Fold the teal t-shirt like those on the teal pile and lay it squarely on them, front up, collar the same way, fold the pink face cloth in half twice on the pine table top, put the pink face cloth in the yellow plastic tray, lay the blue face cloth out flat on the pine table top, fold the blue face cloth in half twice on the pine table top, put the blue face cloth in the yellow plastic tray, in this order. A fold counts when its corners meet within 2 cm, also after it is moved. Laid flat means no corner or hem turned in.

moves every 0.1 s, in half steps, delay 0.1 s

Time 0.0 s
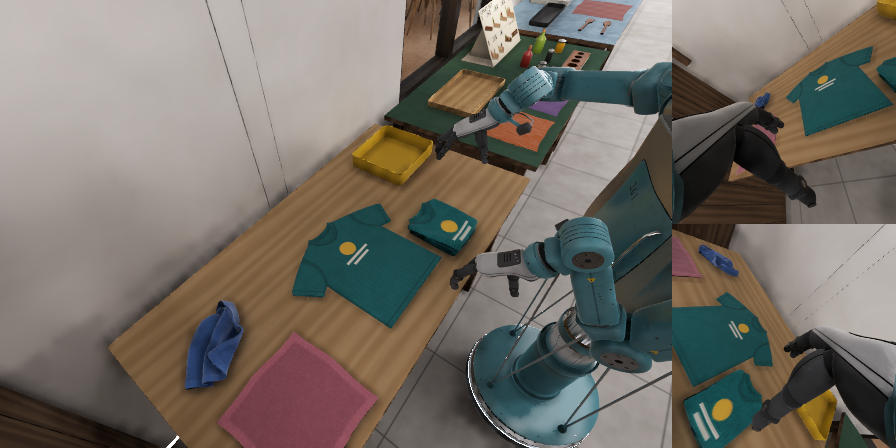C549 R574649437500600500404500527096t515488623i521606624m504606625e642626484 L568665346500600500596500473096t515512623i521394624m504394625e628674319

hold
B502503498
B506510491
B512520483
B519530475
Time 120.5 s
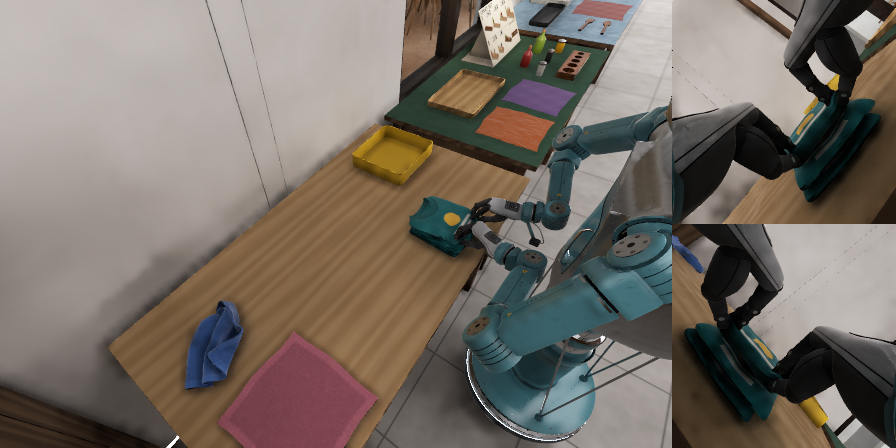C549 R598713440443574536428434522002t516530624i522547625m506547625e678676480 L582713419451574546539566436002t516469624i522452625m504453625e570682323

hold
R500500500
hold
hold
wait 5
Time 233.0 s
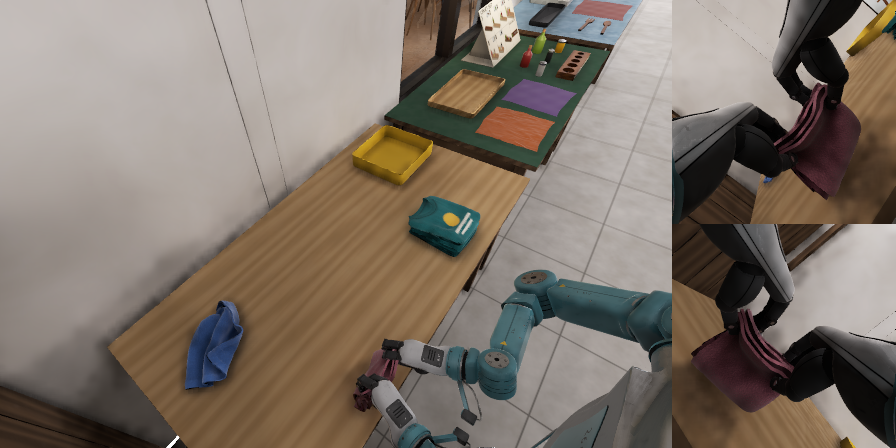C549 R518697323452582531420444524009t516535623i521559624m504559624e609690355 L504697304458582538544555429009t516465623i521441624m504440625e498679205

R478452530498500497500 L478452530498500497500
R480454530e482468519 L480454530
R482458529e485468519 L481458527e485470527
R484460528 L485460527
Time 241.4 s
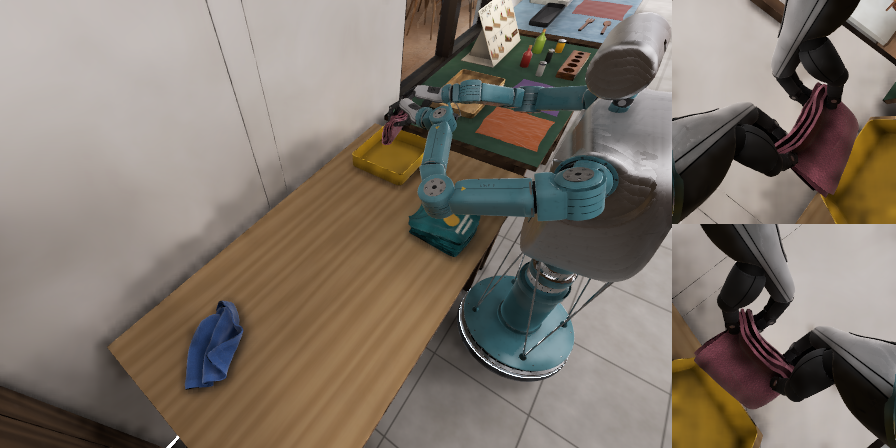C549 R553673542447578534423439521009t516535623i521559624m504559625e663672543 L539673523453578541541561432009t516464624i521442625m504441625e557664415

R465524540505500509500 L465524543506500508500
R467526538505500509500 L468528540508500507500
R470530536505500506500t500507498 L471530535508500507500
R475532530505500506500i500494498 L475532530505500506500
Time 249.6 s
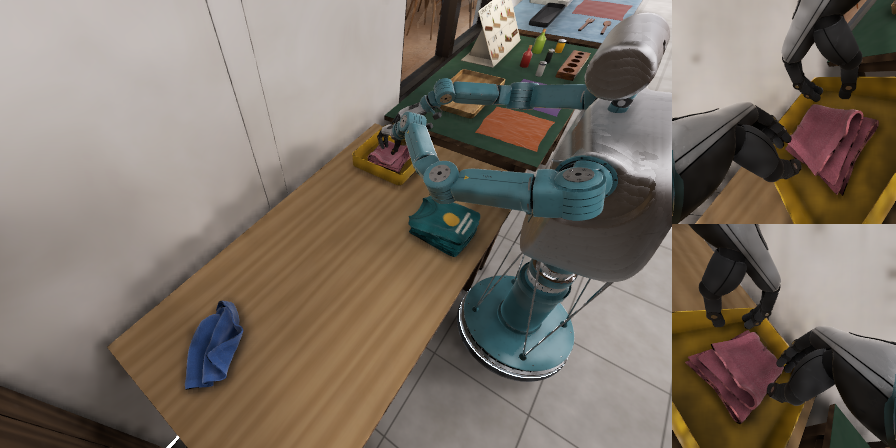C549 R553705547488599500406489533029t515526624i521569625m504570625e654666539 L536705526497599512557511419030t515475624i521431625m504428626e563663428

R484536495494500495500 L497536512496500495500t500502500m500502500
R489532499496500495500 L497532510496500495500
R494528502498500497500 L499528506
R497526502498500497500 L497526502499500498500
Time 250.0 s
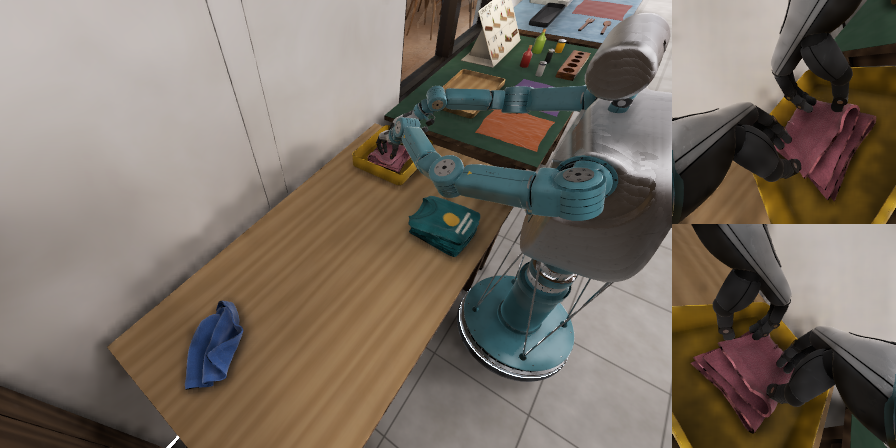C549 R549713546492600495406494533029t515525624i521569625m504569625e648667534 L536713529502600509557506418029t515475624i521432625m504431625e568664434

R496524501 L498524501498500497500
R497522502499500498500 L498522501
R498522501499500498500 L498520501499500498500e507496509
R498520501499500498500 L498518501499500498500e507492509
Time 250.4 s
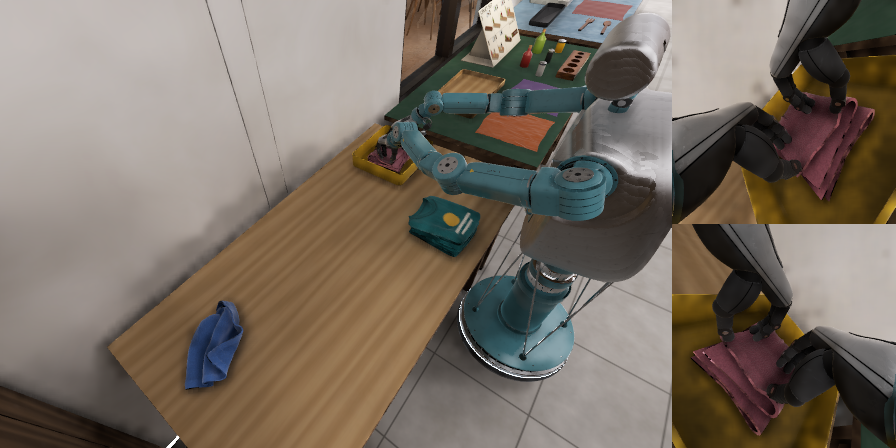C549 R548718546494600494406496533029t515525624i521569625m504569625e646668532 L536718529504600508558504418029t515475624i521432625m504431625e571664437

R500516500 L498514501e507494509
R500512500 L500512500e505496506
R500508500 Le502498503
R500504500
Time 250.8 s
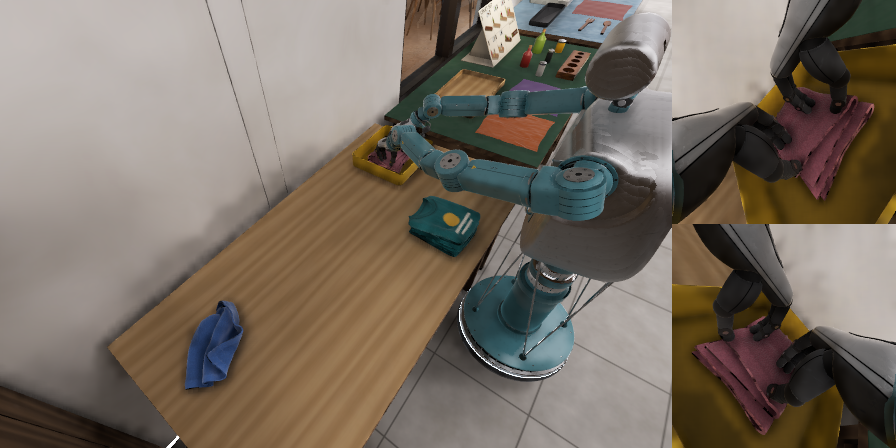C549 R548721546495600493406497533029t515525624i521569625m504569625e645668530 L535722529505600507557503418029t515475624i521432625m504431625e572663439

hold
hold
L500504500
R500502500 Li500499500
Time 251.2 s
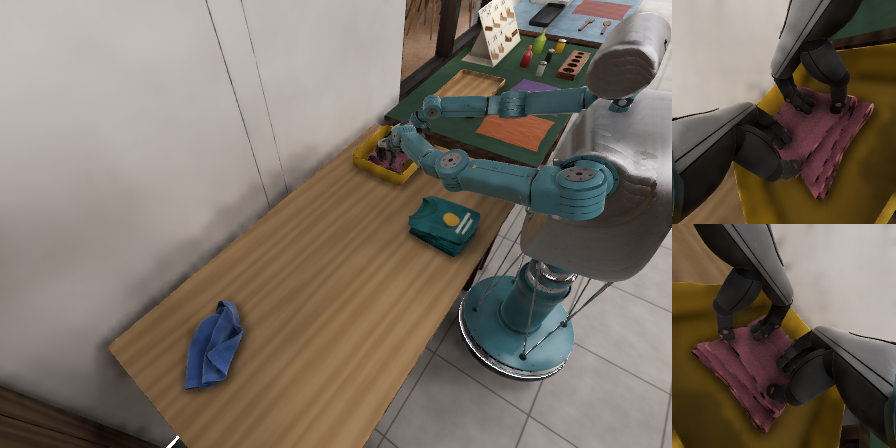C549 R548722546495600493406497533029t515524624i521569625m504569625e645668530 L535722529505600507558503418029t515475624i521432625m504431625e573663439

L500504500
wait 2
Rt500501500
Rt500502500i500498500m500498500 Lt500498500i500502500m500502500
Rt500504500i500496500m500496500 Lt500496500i500504500m500505500
Rt500504500i500496500
Rt500504500i500495500m500496500 Lt500496500i500504500m500505500
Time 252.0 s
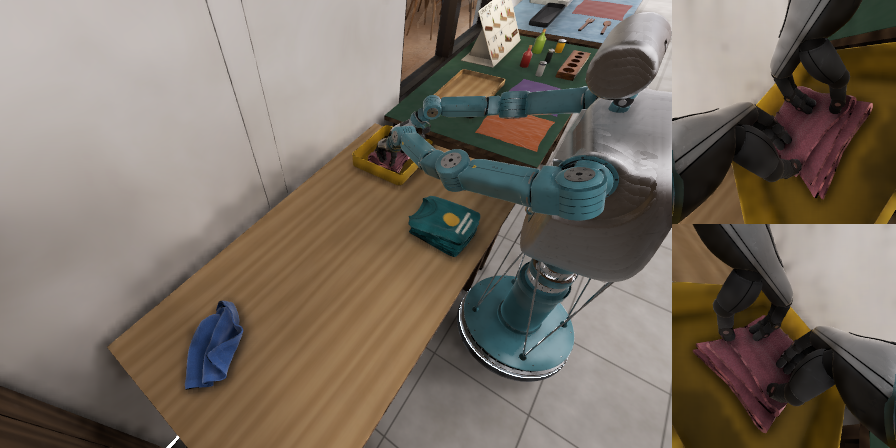C549 R548722546495600493406497533026t515526624i521567625m504567625e645668530 L535722529505600507558503418027t515474624i521433625m504433625e573663439

Rt500504500i500495500m500496500 Lt500496500i500504500m500505500
Rt500504500i500495500m500496500 Lt500496500i500504500m500505500
Rt500504500i500495500m500495500 Lt500496500i500505500m500505500
Rt500504500i500495500m500495500 Lt500495500i500505500m500506500
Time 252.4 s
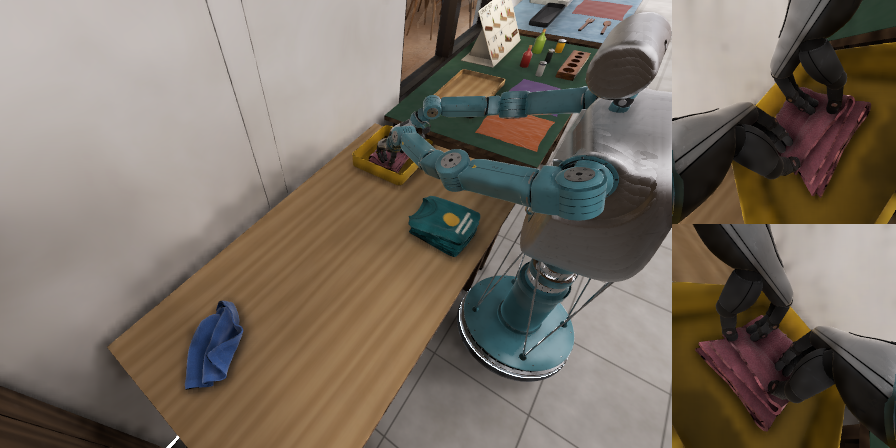C549 R548722546495600493406497533017t515530624i521562625m504563625e645668530 L535722529505600507558503418018t515470624i521437625m504438626e573663439

Rt500504500i500495500m500495500 Lt500495500i500505500m500506500
Rt500505500i500494500m500495500 Lt500495500i500506500m500507499
Rt499505500i500494500m500495500 Lt500494500i500506500m500507499
Rt499505500i500494500m500495500 Lt499494500i500507500m500507499
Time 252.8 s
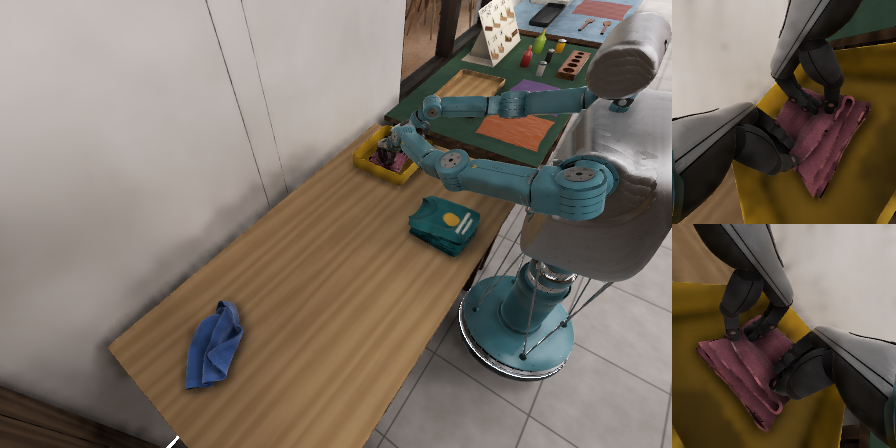C549 R548722546494600493406497533007t516534625i521556626m504557626e645668530 L535722529505600507557503418009t516466625i521442626m504443626e573663439

Rt500505500i500493499m500494500 Lt499494499i500507499m500506499
Rt500506500m500494500 Lt499492499i500508498m500507499
Rt500507499m500494499 Lt500493499i499505499m500502499
Rt500508499i500498499m500494499 Lt500490497i499508498m500503498
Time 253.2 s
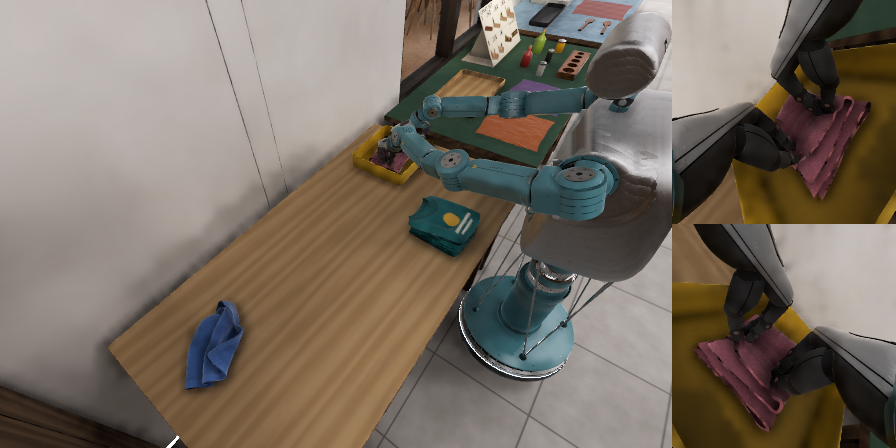C549 R548722546494600493406497533000t515538625i521548625m504552627e645668530 L536722529505600507558503418002t516464626i522447626m504448626e573663439

Rt500509499 Lt500484495i498511496m501506497
R498502501m500497498 Lt501482494i499512495m501507497
Rt501511496i499496498m501495497
Rt501517495i499493498m501493497
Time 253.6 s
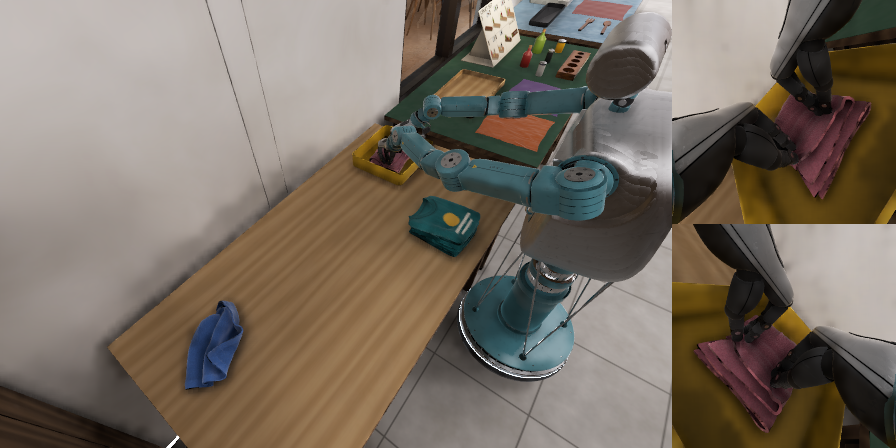C549 R548722546494600493406497533000t515538627i521547625m504550627e645668530 L536722529505600507558503418000t516463626i521448626m504449626e573663439

Rt502520494i499492497m501493497
hold
Rt502517494
hold
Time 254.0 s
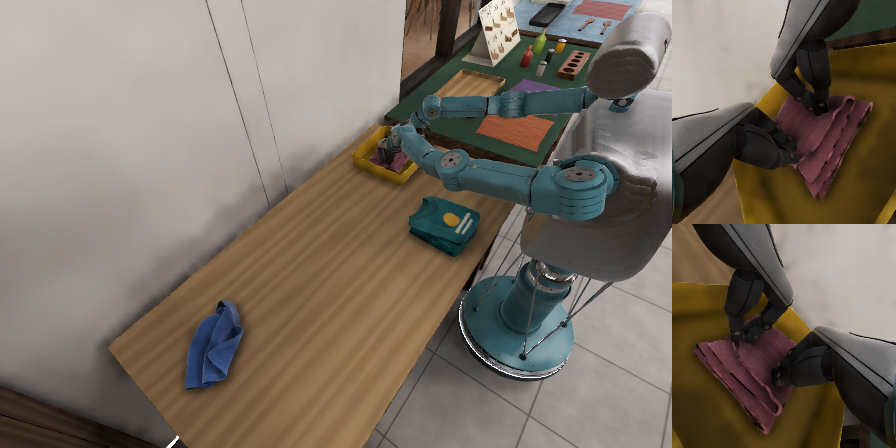C549 R548722547495600493406497533000t514542626i522549625m505547626e645668530 L536722529505600507558503418000t516463626i523448626m504449626e573663439

hold
R502492499499500498500 L500494500499500498500
R503484498 L502486499
R503482498499500498500 L503484498499502498500
R505484496499500498500 L504486495499500498500
